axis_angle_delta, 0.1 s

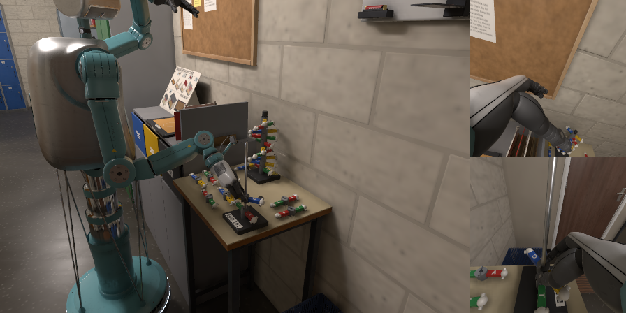R 390 -493 98, 52 -25 -82, -42 -91 1, 13, tips 15 27 124, 15 66 125, 7 44 65. L 433 51 666, 31 -78 -55, -92 -39 4, 96, tips 15 12 123, 21 -106 124, 4 -106 125. Base. Camera -58 -1225 595, 45 80 -38, 87 -49 0

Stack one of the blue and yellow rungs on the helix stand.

right position: 0.0 0.0 -2.0; rotation: 0.78 -0.53 0.35 0.2; gripper: 0.0; thumb: 0.0 0.7 -0.2; index: 0.1 -0.7 -0.2; middle: 0.0 0.0 0.0
left position: 0.0 0.0 0.0
base: 0.0 0.0 0.0
